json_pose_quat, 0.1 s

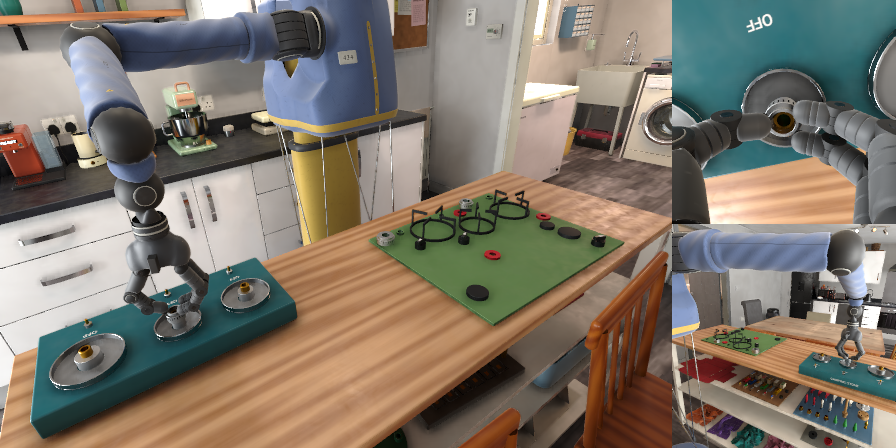R 587 -820 97, -1 -4 -100, 34 94 -4, 18, tips 0 -23 160, 15 17 160, -15 18 161. Base. Camera 1282 -838 584, -76 46 -47, 55 83 -7
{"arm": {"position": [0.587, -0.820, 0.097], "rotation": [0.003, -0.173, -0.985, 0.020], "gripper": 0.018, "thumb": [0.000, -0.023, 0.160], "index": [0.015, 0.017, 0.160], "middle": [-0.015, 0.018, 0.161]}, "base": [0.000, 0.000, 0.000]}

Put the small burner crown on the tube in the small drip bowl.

{"arm": {"position": [0.587, -0.820, 0.091], "gripper": 0.003, "thumb": [0.000, -0.016, 0.156], "index": [0.015, 0.012, 0.158], "middle": [-0.015, 0.011, 0.158]}}
